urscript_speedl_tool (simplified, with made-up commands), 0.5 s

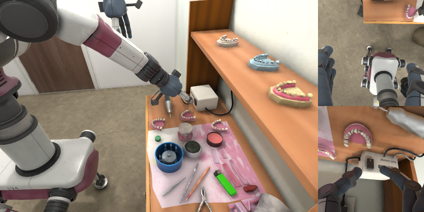R 87 408 572, 60 75 28, -50 9 86, 31, tips 0 -26 145, 23 103 129, 0 23 147, -23 103 129. L -157 195 678, 0 100 0, 0 0 -100, 126, tips 0 76 145, 23 -74 147, 0 -74 147, -23 -74 147. Camera 485, -4 61 79, 100 6 0

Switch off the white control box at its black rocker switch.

right: speedl(in_tool([-0.001, -0.007, 0.005, 0.00, 0.00, 0.00]), a=5)
right: rq_move(191)
right: set_thumb([0.000, 0.000, 0.000])
right: set_index([0.000, 0.000, 0.000])
right: set_middle([0.000, 0.000, 0.000])
right: set_ring([0.000, 0.000, 0.000])
left: speedl(in_tool([0.000, 0.000, 0.000, 0.00, 0.00, 0.00]), a=5)
left: rq_move(0)
left: set_thumb([0.000, 0.000, 0.000])
left: set_index([0.000, 0.000, 0.000])
left: set_middle([0.000, 0.000, 0.000])
left: set_ring([0.000, 0.000, 0.000])
